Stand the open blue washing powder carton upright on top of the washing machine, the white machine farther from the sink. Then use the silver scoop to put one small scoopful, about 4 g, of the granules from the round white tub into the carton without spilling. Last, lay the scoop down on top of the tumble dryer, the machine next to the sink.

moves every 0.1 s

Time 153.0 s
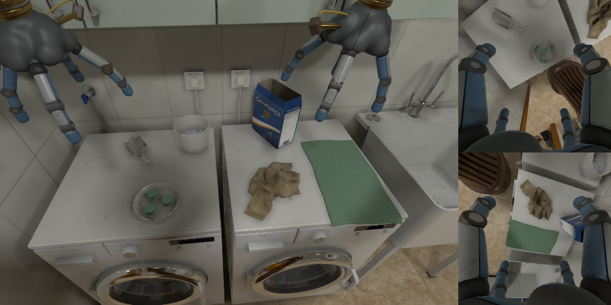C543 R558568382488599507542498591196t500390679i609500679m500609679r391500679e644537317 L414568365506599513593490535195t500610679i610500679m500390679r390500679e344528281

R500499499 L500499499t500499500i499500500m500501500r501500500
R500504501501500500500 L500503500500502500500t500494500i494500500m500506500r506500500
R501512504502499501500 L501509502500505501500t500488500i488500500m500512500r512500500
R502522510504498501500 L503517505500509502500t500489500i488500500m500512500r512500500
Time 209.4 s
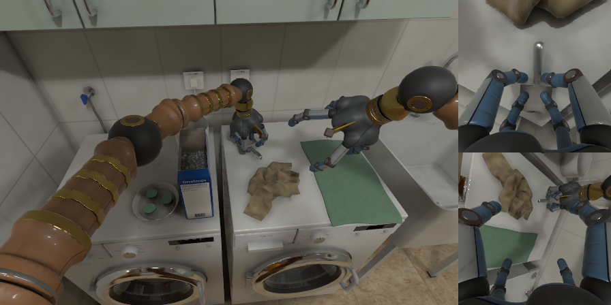C543 R565609386470581551533458585176t500402679i598500679m500598679r402500679e664578286 L519666444517597517478521405045t500533679i533500679m500468679r468500679e448581346

L499478498m500498500
L499471498501500500500
L500466497504500499500t500506500i506500500m500494500r494500500
L501463494508500497500t500511500i511500500m500489500r489500500
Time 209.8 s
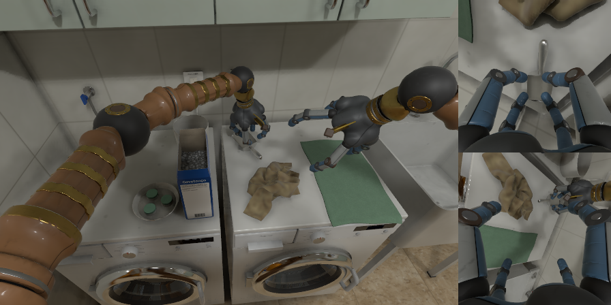C543 R565609386470581551533458585176t500402679i598500679m500598679r402500679e664578285 L519653444518596522479525406053t500537679i536500679m500464679r464500679e443574347

L502461492511500495500t500516500i516500500m500484500r484500500
L504459491514500493500i513500500m500487500r487500500
L505460490515500493500
L504462490514500494500i504500500
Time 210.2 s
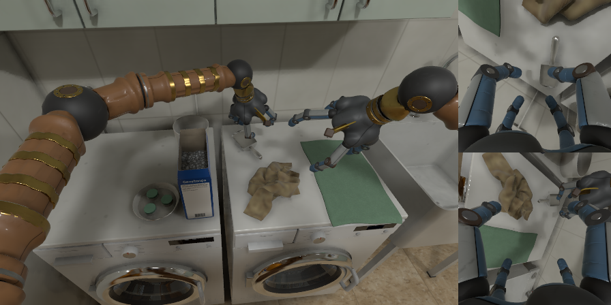C543 R566608386470581551533458585176t500402679i598500679m500598679r402500679e664578286 L522635441526587542482547413081t500550679i550500679m500450679r450500679e424564347

L504469492512501495500
L503478494508501496500
L501487496505500497500
hold
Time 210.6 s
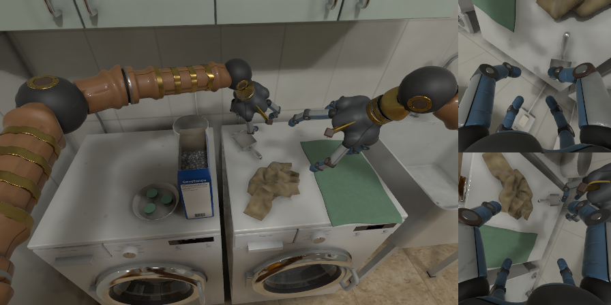C543 R566609386470581551533458585176t500402679i598500679m500598679r402500679e664578286 L524627440530580551485557419082t500551679i551500679m500449679r450500679e417559345

hold
hold
hold
hold
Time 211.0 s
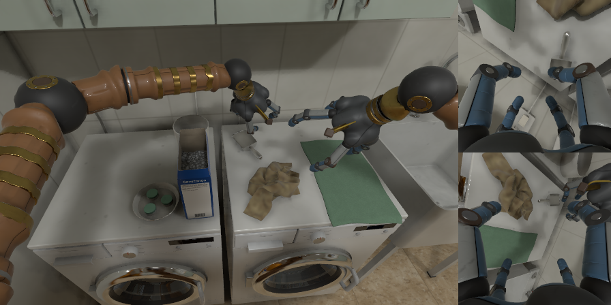C543 R566609386470581551533458585176t500402679i598500679m500598679r402500679e664578286 L524627440530581551485557419082t500551679i551500679m500449679r450500679e416559345

hold
hold
hold
hold
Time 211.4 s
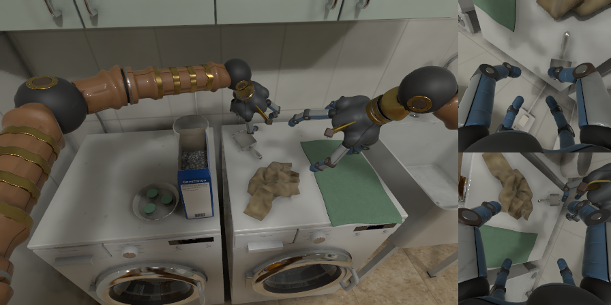C543 R566609386470581551533458585176t500402679i598500679m500598679r402500679e664578286 L524627440530581551484557419082t500551679i551500679m500449679r450500679e416559345

done
